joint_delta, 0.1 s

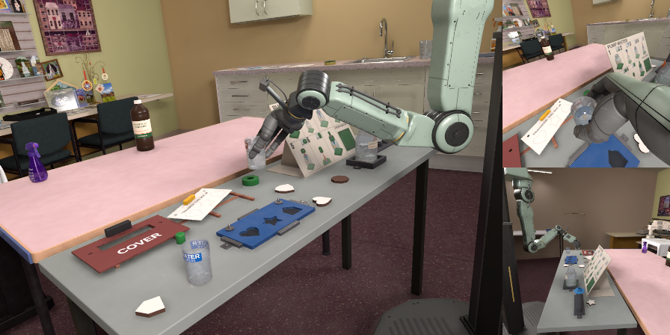R joints -10 -4 122 -46 -90 108, 554 -80 182, 64 -6 -77, -10 -99 -1, 46, tips 20 20 149, 27 84 150, 5 85 150, -16 79 145. Torso joints 617. Base. Camera 480 940 458, 9 -95 -31, -99 -6 -9

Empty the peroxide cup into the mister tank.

R540475544495485489485t501516498i499491498m501494498r500500500 B500500500
